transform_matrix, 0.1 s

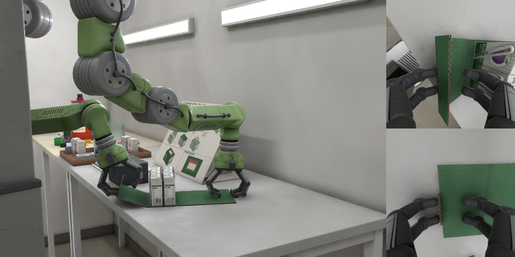R 510 -179 -1, -5 4 -100, -77 63 6, 39, tips 18 -28 130, 18 27 130, -18 28 130, -18 -28 130. L 273 13 33, 27 -22 -94, 73 -59 35, 43, tips 18 29 131, 18 -30 131, -18 -30 130, -18 28 130. Base. Camera -484 -1061 387, 69 71 -13, 72 -70 -2
right matrix: -0.632 -0.773 -0.047 0.510 -0.775 0.631 0.042 -0.179 -0.003 0.063 -0.998 -0.001; gripper: 0.039; thumb: 0.018 -0.028 0.130; index: 0.018 0.027 0.130; middle: -0.018 0.028 0.130; ring: -0.018 -0.028 0.130
left matrix: 0.628 0.728 0.274 0.273 0.778 -0.588 -0.222 0.013 0.000 0.353 -0.936 0.033; gripper: 0.043; thumb: 0.018 0.029 0.131; index: 0.018 -0.030 0.131; middle: -0.018 -0.030 0.130; ring: -0.018 0.028 0.130
base: 0.000 0.000 0.000

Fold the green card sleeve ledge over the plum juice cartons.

right matrix: -0.632 -0.773 -0.053 0.509 -0.775 0.631 0.046 -0.179 -0.002 0.070 -0.998 -0.006; gripper: 0.043; thumb: 0.018 -0.029 0.131; index: 0.018 0.029 0.131; middle: -0.018 0.028 0.131; ring: -0.018 -0.028 0.131
left matrix: 0.628 0.694 0.352 0.284 0.778 -0.560 -0.284 0.004 0.000 0.453 -0.892 0.054; gripper: 0.041; thumb: 0.018 0.028 0.131; index: 0.018 -0.029 0.131; middle: -0.018 -0.028 0.131; ring: -0.018 0.029 0.130
